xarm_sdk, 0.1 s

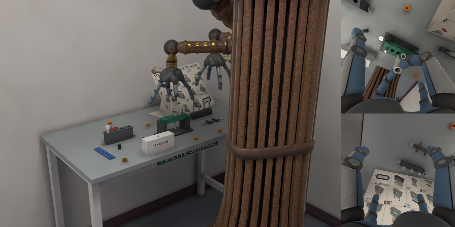R 665 -11 202, 0 0 -100, 0 100 0, 195, tips 0 -110 179, 109 0 179, 0 109 179, -109 0 179. L 417 312 198, 0 0 -100, 100 8 0, 16, tips 0 18 162, 123 0 175, 0 -18 162, -116 0 177. Base. Camera -1631 800 909, 91 -21 -35, -23 -97 -1
right.set_servo_cartesian([664.8, -10.9, 202.1, 180.0, -0.1, -180.0])
right.set_gripper_position(850)
right.move_thumb(0.0, -109.6, 178.9)
right.move_index(109.4, 0.0, 179.0)
right.move_middle(0.0, 109.4, 179.0)
right.move_ring(-109.4, 0.0, 179.0)
left.set_servo_cartesian([416.9, 312.5, 197.9, -179.9, -0.2, 94.7])
left.set_gripper_position(69)
left.move_thumb(0.0, 17.7, 161.6)
left.move_index(122.9, 0.4, 174.8)
left.move_middle(-0.3, -17.8, 161.8)
left.move_ring(-115.8, -0.2, 176.7)
base.move(0.0, 0.0, 0.0)

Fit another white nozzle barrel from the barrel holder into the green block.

right.set_servo_cartesian([664.8, -10.6, 202.0, 180.0, -0.1, -180.0])
left.set_servo_cartesian([417.5, 312.8, 193.8, -180.0, 0.0, 94.6])
left.set_gripper_position(5)
left.move_thumb(0.0, 11.5, 157.0)
left.move_index(128.9, 0.4, 170.4)
left.move_middle(-0.3, -7.4, 155.0)
left.move_ring(-115.4, -0.2, 176.8)
base.move(0.1, -0.1, 0.0)
